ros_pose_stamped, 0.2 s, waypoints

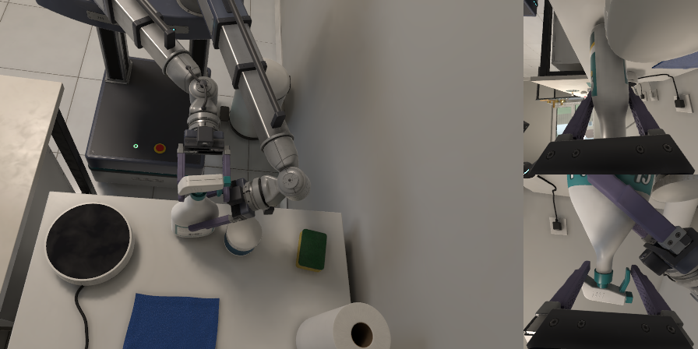R 725 216 208, 100 7 -6, -7 100 0, 77. L 723 199 96, 14 -84 -53, 99 16 0, 56. Camera 1028 185 914, -45 18 -88, 0 98 20
right_pose: {position: {x: 0.7250, y: 0.2157, z: 0.2077}, orientation: {x: -0.027, y: 0.728, z: 0.025, w: 0.685}}
right_gripper: {position: 0.0766}
left_pose: {position: {x: 0.7226, y: 0.1992, z: 0.0960}, orientation: {x: 0.565, y: 0.667, z: -0.316, w: 0.369}}
left_gripper: {position: 0.0557}

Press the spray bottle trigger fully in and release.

right_pose: {position: {x: 0.7248, y: 0.2155, z: 0.2077}, orientation: {x: -0.027, y: 0.728, z: 0.025, w: 0.685}}
right_gripper: {position: 0.0406}
left_pose: {position: {x: 0.7225, y: 0.1988, z: 0.0957}, orientation: {x: 0.565, y: 0.667, z: -0.315, w: 0.369}}
left_gripper: {position: 0.0461}
